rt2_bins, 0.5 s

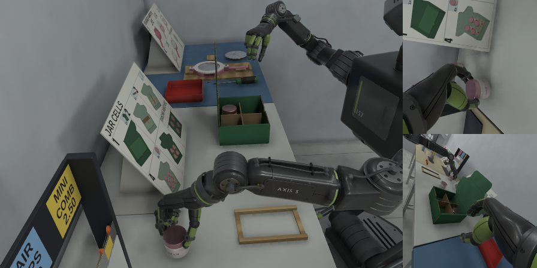R 313 -410 1004, 33 27 -90, 69 58 43, 54, tips 15 12 124, 24 81 125, 6 82 125, -10 41 66, -21 39 60. L 744 225 870, 36 29 -89, -62 79 1, 48, tips 15 -13 125, 24 -78 125, 6 -76 125, -9 -40 59, -21 -39 53. Base. Camera 749 700 1453, -15 -82 -56, -97 22 -7

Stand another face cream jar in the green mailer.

0 128 129 129 128 128 128 111 128 128 128 128 128 128 128 128 128 128 128 128 128 128 128 101 93 158 123 135 125 166 128 128 128 128 128 128 128 128 128 127 127 127 128 127 127 128 128 128
